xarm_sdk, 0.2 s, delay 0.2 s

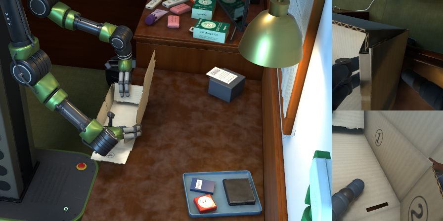R 434 -102 728, 51 79 -34, 85 -40 36, 60, tips 0 -39 146, 12 38 147, -12 38 147. L 376 117 737, 12 -51 -85, 3 86 -51, 44, tips 0 27 144, 12 -34 148, -12 -34 147. Base. Camera 697 -1549 1955, -7 79 -61, 99 12 4
right.set_servo_cartesian([434.2, -102.3, 728.2, 133.7, -60.3, 107.2])
right.set_gripper_position(403)
right.move_thumb(0.0, -38.8, 145.6)
right.move_index(11.5, 37.9, 146.5)
right.move_middle(-11.5, 38.2, 146.8)
left.set_servo_cartesian([376.2, 116.9, 737.3, -148.9, 7.1, -177.8])
left.set_gripper_position(295)
left.move_thumb(0.0, 26.5, 144.2)
left.move_index(11.5, -34.3, 147.5)
left.move_middle(-11.5, -34.4, 147.1)
base.move(0.0, 0.0, 0.0)

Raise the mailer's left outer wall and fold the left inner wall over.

right.set_servo_cartesian([433.5, -105.1, 718.6, 132.9, -57.8, 107.8])
right.set_gripper_position(415)
right.move_thumb(0.0, -43.9, 146.2)
right.move_index(11.5, 31.9, 146.3)
right.move_middle(-11.5, 37.8, 146.7)
left.set_servo_cartesian([377.8, 123.4, 761.8, -145.3, 6.8, -170.3])
left.set_gripper_position(727)
left.move_thumb(0.0, 58.2, 146.2)
left.move_index(11.5, -73.3, 141.8)
left.move_middle(-11.5, -59.1, 146.1)
base.move(0.1, 0.0, 0.0)
